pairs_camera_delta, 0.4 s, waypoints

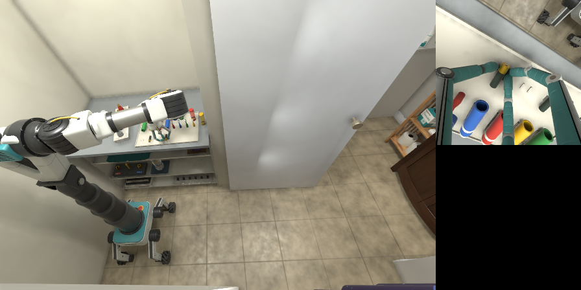R -355 -43 1283, 9 49 86, -99 9 5, 14, tips 0 -26 201, 5 6 202, -6 3 200. Base. Camera 998, -9 -58 -81

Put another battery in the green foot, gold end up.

position x=+0 y=+1 z=+1 grip=-6 thumb thumb_x=+0 thumb_y=+14 thumb_z=-1 index index_x=+2 index_y=+3 index_z=+2 middle middle_x=+1 middle_y=+0 middle_z=+0
